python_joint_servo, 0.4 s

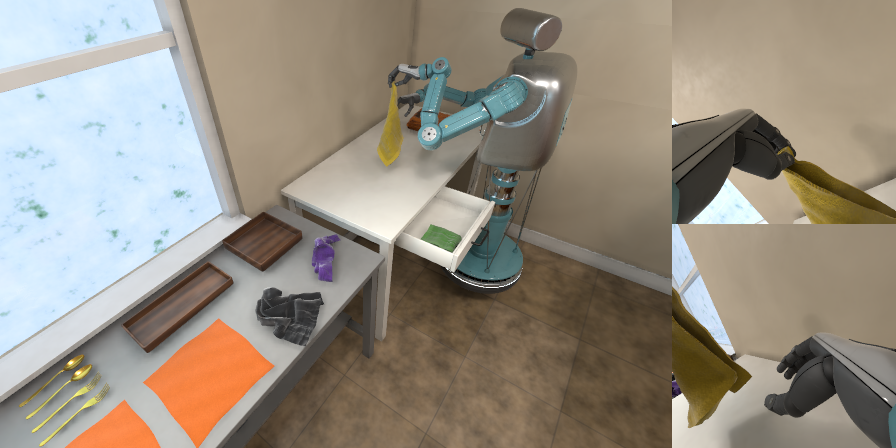R joints 44 10 -35 82 63 -47 30, 564 61 1010, -13 84 -52, 97 23 12, 36, tips 15 21 125, 21 73 126, 4 73 125. L joints 56 33 -26 134 7 -103 42, 530 240 1211, 60 11 -79, -78 -15 -61, 0, tips 16 -47 121, 22 -54 125, 4 -54 124. Torso joints 341. Base. Camera -180 1668 1759, 46 -61 -65, -82 -57 -4
right.servo_j([0.769, 0.171, -0.603, 1.438, 1.098, -0.813, 0.526])
right.gripper.move(0.036)
right.move_thumb(0.015, 0.021, 0.125)
right.move_index(0.021, 0.073, 0.126)
right.move_middle(0.004, 0.073, 0.125)
left.servo_j([0.976, 0.570, -0.461, 2.335, 0.122, -1.799, 0.733])
left.gripper.move(0.000)
left.move_thumb(0.016, -0.047, 0.121)
left.move_index(0.022, -0.054, 0.125)
left.move_middle(0.004, -0.054, 0.124)
torso.move(0.341)
base.move(0.000, 0.000, 0.000)

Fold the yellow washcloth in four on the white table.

right.servo_j([0.830, 0.060, -0.606, 1.219, 1.209, -0.743, 0.516])
right.gripper.move(0.033)
right.move_thumb(0.015, 0.023, 0.124)
right.move_index(0.021, 0.071, 0.126)
right.move_middle(0.004, 0.071, 0.125)
left.servo_j([0.977, 0.570, -0.461, 2.335, 0.123, -1.800, 0.732])
left.move_thumb(0.020, -0.077, 0.103)
left.move_index(0.019, -0.029, 0.112)
left.move_middle(0.005, -0.043, 0.118)
